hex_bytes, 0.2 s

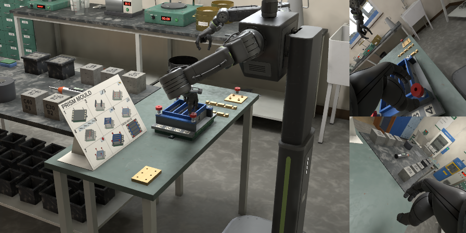R 152 738 2536, 1 100 -1, -97 1 24, 36, tips 12 15 105, 20 64 106, 5 64 106, -8 34 55, -18 33 50. L 71 867 2008, 1 100 2, -34 2 -94, 44, tips 12 -11 104, 20 -68 105, 5 -67 105, -8 -34 56, -18 -33 50. Base. Camera 1815, 0 41 91, 100 1 0

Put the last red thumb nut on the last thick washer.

7826FC93A8008047AC7538008008008008008008008008008008008008008008006F592775E7FF7FD6B7748800800800800800800800800800800800800800800800800800800
